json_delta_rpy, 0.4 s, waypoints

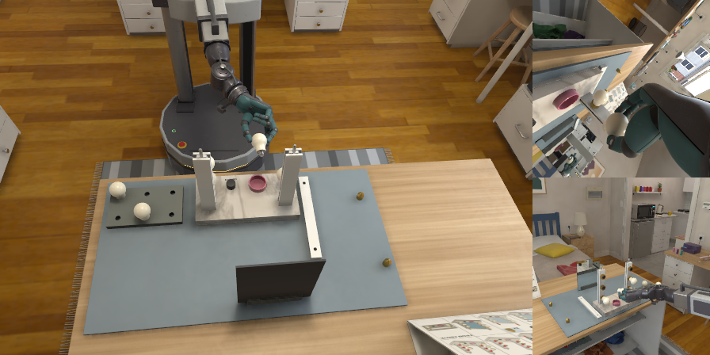R 739 198 165, 99 4 -10, -6 97 -25, 36, tips 15 18 122, 24 68 123, 6 69 123, -8 28 64, -17 31 56. Base. Camera 1414 148 973, -56 6 -83, 4 100 5

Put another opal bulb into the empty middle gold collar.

{"arm": {"position": {"x": 3.6, "y": 67.9, "z": -4.4}, "rotation": {"roll": -14.0, "pitch": -12.3, "yaw": -1.8}, "grip": 0.23, "thumb": {"thumb_x": 1.3, "thumb_y": 25.6, "thumb_z": -7.4}, "index": {"index_x": -1.6, "index_y": -10.9, "index_z": -2.7}, "middle": {"middle_x": -0.7, "middle_y": -13.5, "middle_z": -4.8}, "ring": {"ring_x": -0.2, "ring_y": 0.1, "ring_z": -1.5}, "little": {"little_x": 0.5, "little_y": 0.0, "little_z": 0.7}}, "base": {"forward": 0.0, "left": -0.1, "turn_left": 0.0}}
